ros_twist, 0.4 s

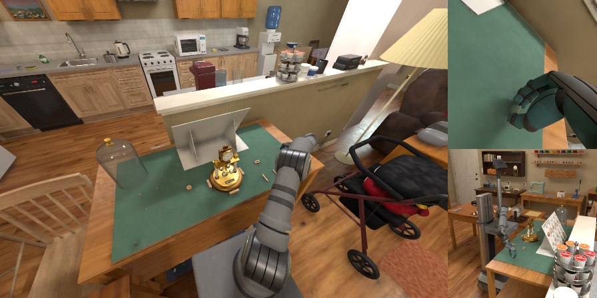R 469 -437 30, 0 0 -100, 99 -17 0, 17, tips 13 25 104, 20 54 105, 6 54 105. Base. Camera 17 127 660, 68 -27 -68, -37 -93 0

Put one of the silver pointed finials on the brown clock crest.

twist: {linear: {x: 0.000, y: 0.000, z: -0.002}, angular: {x: 0.00, y: 0.00, z: 0.00}}
gripper: {position: 0.009}
thumb: {thumb_x: 0.000, thumb_y: 0.010, thumb_z: 0.001}
index: {index_x: 0.000, index_y: -0.016, index_z: 0.002}
middle: {middle_x: 0.000, middle_y: -0.009, middle_z: 0.000}
cmd_vel: {linear: {x: 0.000, y: 0.000}, angular: {z: 0.000}}
